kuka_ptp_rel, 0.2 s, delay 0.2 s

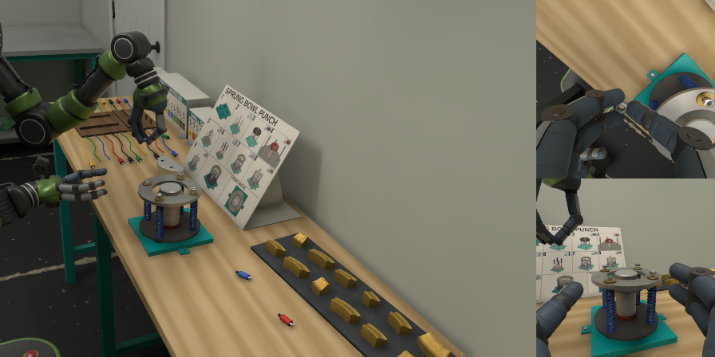R joints -63 -53 126 -116 -43 -160, 331 -176 159, 95 -26 17, -28 -96 9, 86, tips 0 -52 146, 12 51 146, -12 51 147. L joints -36 28 112 10 -108 168, 477 -83 212, -7 10 -99, 59 -80 -13, 1, tips 0 9 144, 12 -10 146, -12 -8 146. Torso joints 638. Base. Camera 54 -1386 783, 47 76 -44, 87 -49 9

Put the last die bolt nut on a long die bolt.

R: PTP_REL {A1 -0.03, A2 0.03, A3 0.00, A4 0.06, A5 -0.01, A6 -0.07}
R: GRIP(85.9)
L: PTP_REL {A1 -3.31, A2 0.42, A3 -3.50, A4 -0.47, A5 3.31, A6 0.25}
L: GRIP(0.0)
